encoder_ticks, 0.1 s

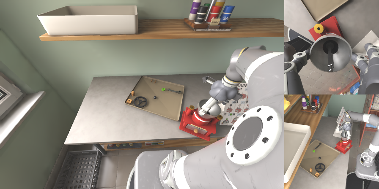R joints 30 -12 -9 119 -27 83 -3, 334 -231 1048, 2 -4 -100, 53 -85 4, 104, tips 0 -67 176, 30 96 176, 0 61 178, -30 97 176. Torso joints 635. Base. Camera 19 153 1504, 68 -3 -73, -4 -100 0
2384,1915,1950,3407,1744,2991,2014,104,0,-67,176,30,96,176,0,61,178,-30,97,176,635,0,0,2048

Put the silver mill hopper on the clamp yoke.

2384,1915,1949,3414,1748,2983,2017,89,0,-50,176,30,96,176,0,37,177,-30,97,176,635,0,0,2048
